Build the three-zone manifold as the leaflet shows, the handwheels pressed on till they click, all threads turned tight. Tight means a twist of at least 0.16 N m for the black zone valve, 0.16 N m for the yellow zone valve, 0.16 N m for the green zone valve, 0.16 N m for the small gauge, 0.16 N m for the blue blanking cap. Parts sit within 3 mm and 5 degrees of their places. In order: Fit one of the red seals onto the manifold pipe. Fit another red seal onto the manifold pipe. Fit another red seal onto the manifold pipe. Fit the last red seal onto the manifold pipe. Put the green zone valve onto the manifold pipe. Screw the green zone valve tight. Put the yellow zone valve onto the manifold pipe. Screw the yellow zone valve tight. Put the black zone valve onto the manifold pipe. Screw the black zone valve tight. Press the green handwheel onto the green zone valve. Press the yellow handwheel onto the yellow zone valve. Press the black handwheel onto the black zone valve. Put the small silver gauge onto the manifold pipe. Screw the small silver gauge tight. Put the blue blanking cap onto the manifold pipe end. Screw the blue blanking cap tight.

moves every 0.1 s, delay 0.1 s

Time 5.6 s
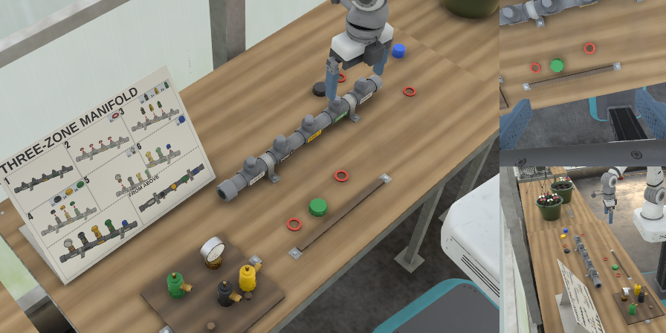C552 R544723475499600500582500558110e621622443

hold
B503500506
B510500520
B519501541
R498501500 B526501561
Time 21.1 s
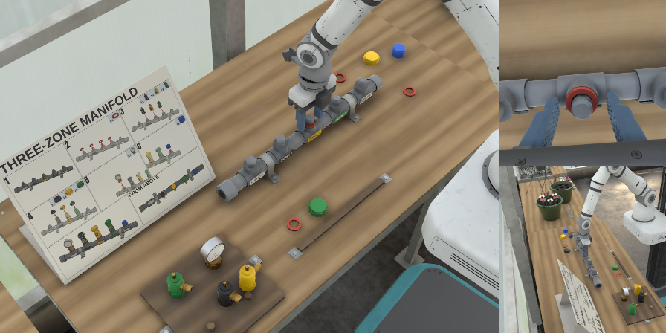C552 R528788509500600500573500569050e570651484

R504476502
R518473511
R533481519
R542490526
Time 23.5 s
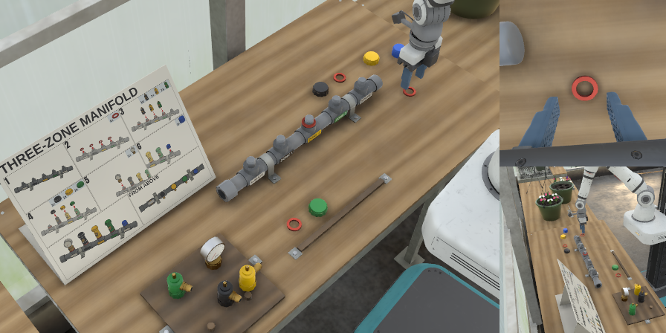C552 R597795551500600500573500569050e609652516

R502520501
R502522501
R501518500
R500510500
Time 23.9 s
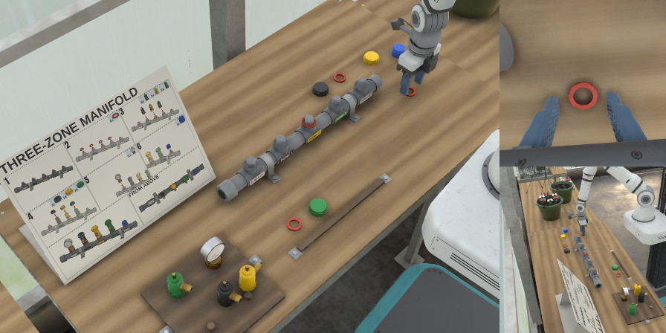C552 R598801552500600500573500569050e608657520

R500503500
hold
hold
R500500500499500500472
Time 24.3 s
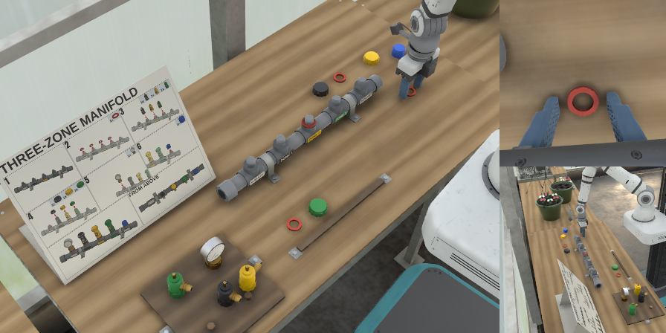C552 R598804552500600500573500569050e608659521

hold
hold
hold
hold
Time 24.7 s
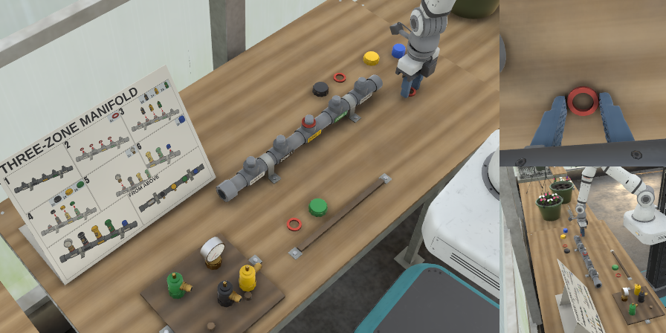C552 R598805552500600500573500569033e608659521

hold
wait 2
R499486499
R495472497
R484462492
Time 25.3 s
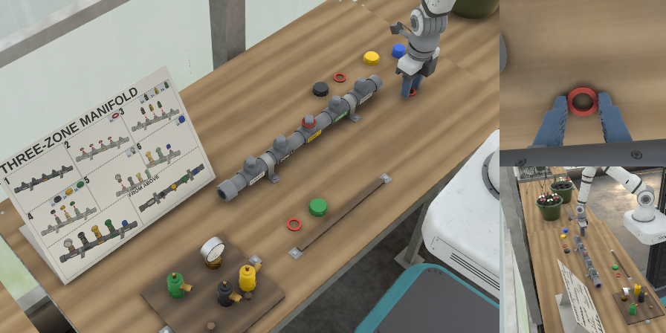C552 R598803552500600499573500569032e608657520

R472461486
R462464482
R458468479
R456473478
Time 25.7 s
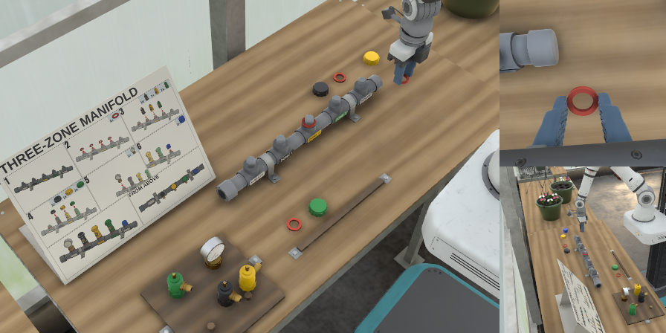C552 R587787547500600500573500569032e605646508

R454477478
R451486477
R450494476
R449500475
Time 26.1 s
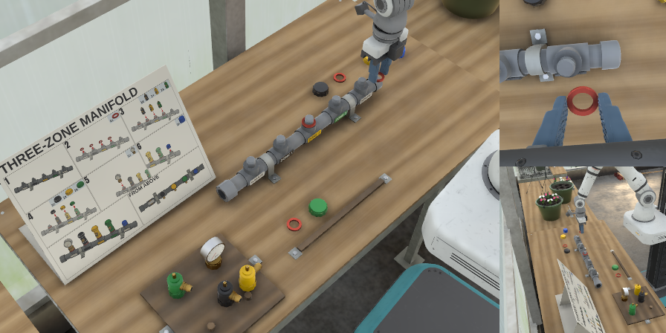C552 R571778538500600500573500569032e597641497

R451502476
R459506480
R471510486
R485509493
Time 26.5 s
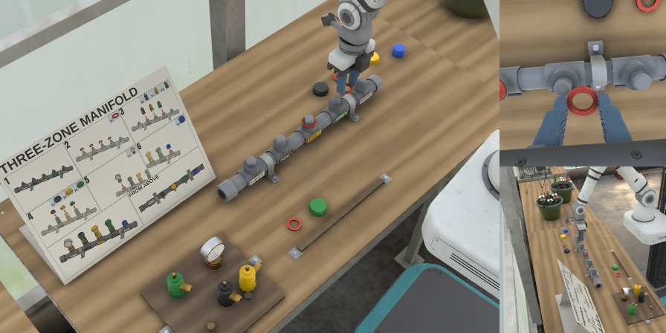C552 R549779527500600500573500569032e586643491

hold
hold
R501499500501499500500
R500500500
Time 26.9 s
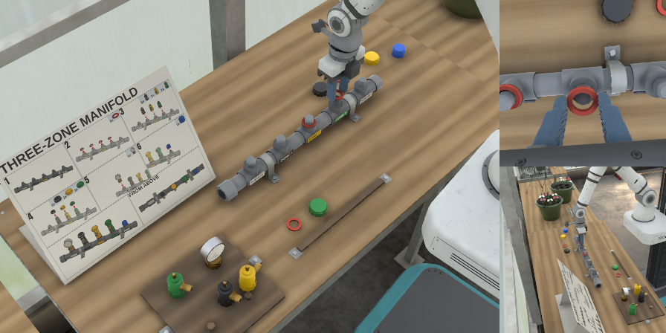C552 R545781525500600499573501569032e583645491

hold
hold
R501502500
R501504499
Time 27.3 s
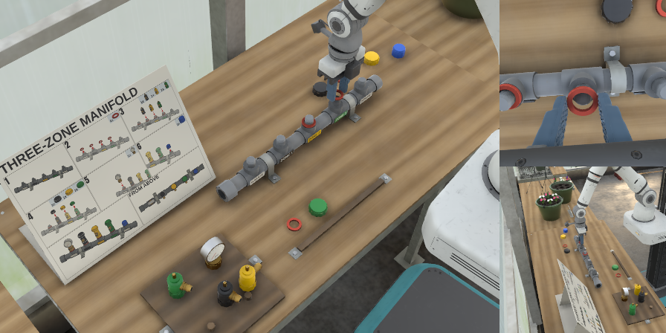C552 R545781525500600500572500569032e583645491

R501506499
R500508500
R500510500
R500511500
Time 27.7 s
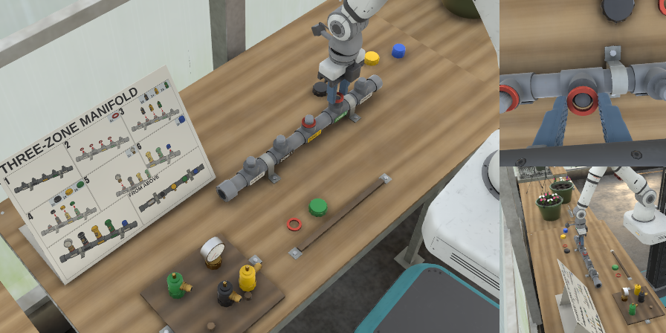C552 R545783525500600500572500569032e582646492

R500513500
R500516500
R500516500
R501514500
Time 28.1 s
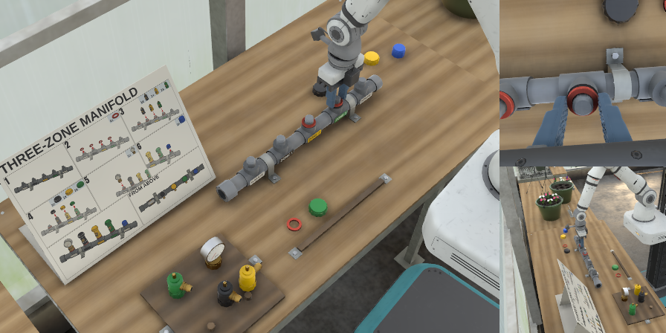C552 R545787525500600500572500569032e580649494

R501511499
hold
R501504499
R501499499
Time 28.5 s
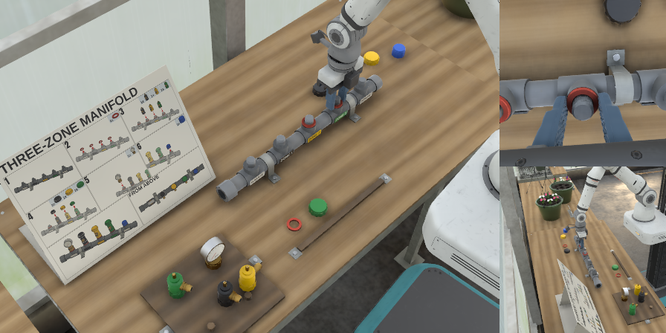C552 R545789525499600501572500569033e579649494

R501498499
hold
hold
R500498500500500500518
hold
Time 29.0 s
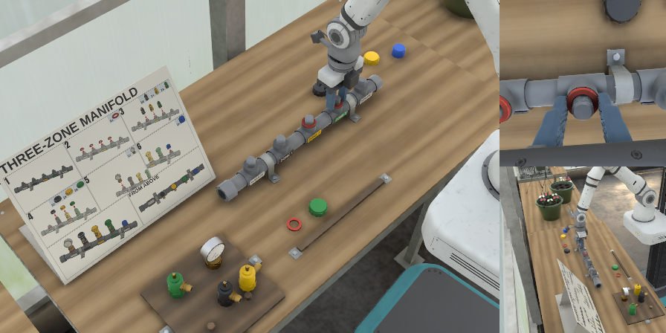C552 R545789525500600500572500569033e579649494

hold
hold
hold
hold
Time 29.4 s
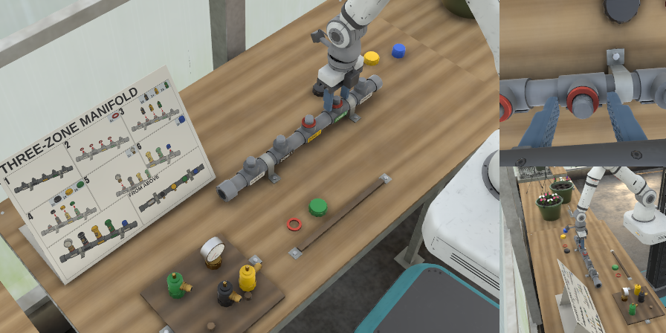C552 R545788525500600500572500569051e579649494

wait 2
R501486502
R502474508
R505475525
R508488541
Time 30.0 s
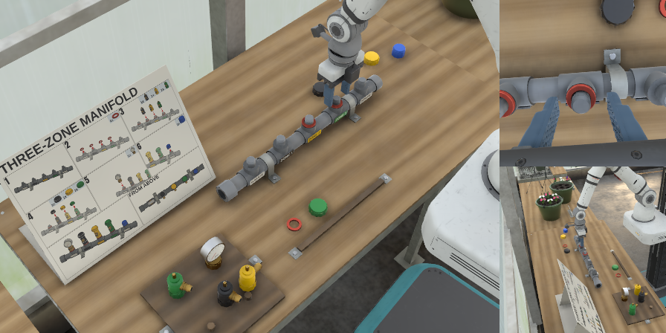C552 R545783526500600500572500569051e582646492

R509506552
R509519552
R510528550
R509530548
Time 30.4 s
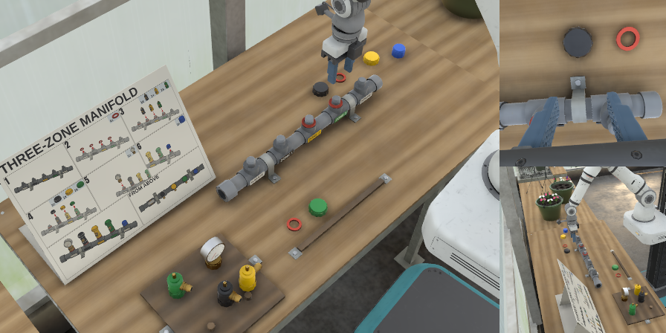C552 R549783545500600500572500569051e585651502

R508527541500501500500
R506521531
R504511518
hold
